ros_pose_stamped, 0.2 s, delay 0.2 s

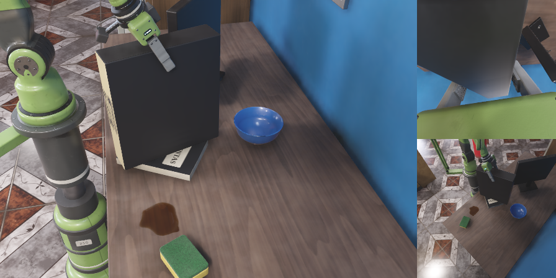R 192 202 288, 20 39 -90, -88 47 1, 70. Camera 733 -436 740, -42 64 -64, 84 54 0
pose: {position: {x: 0.1920, y: 0.2025, z: 0.2882}, orientation: {x: -0.500, y: 0.836, z: 0.119, w: 0.193}}
gripper: {position: 0.0696}

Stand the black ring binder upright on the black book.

pose: {position: {x: 0.1922, y: 0.2023, z: 0.2875}, orientation: {x: -0.500, y: 0.836, z: 0.119, w: 0.192}}
gripper: {position: 0.0938}
